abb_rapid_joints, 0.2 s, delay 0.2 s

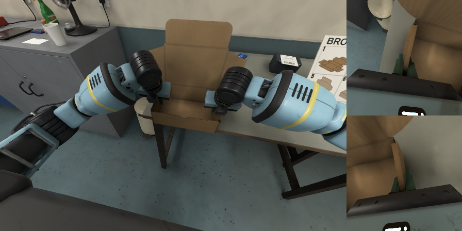R joints 113 25 -83 97 56 -85 71, 607 -85 827, 45 0 -89, 0 -100 1, 9. L joints 95 28 -55 102 47 -101 55, 598 150 840, 39 0 -92, 0 -100 0, 9. Torso joints 315. Base. Head 11 49. Camera 216 15 1212, 64 13 -76, 20 -98 0
T_ROB_R: MoveAbsJ [113.1,24.9,-83.2,97.1,55.9,-85.3,71.3], vmax, fine, tool0;
T_ROB_R: g_MoveTo 9.0;
T_ROB_L: MoveAbsJ [94.7,28.1,-55.0,101.7,47.3,-101.3,54.6], vmax, fine, tool0;
T_ROB_L: g_MoveTo 8.8;
Set_torso [314.9];
Set_base [0.0,0.0,0.0];
Set_head [11.3,49.4];

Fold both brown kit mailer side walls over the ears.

T_ROB_R: MoveAbsJ [112.7,25.2,-83.4,97.9,55.4,-84.2,70.8], vmax, fine, tool0;
T_ROB_R: g_MoveTo 5.3;
T_ROB_L: MoveAbsJ [92.7,28.6,-56.2,101.4,42.7,-96.8,54.8], vmax, fine, tool0;
T_ROB_L: g_MoveTo 20.6;
Set_base [0.2,0.2,0.0];
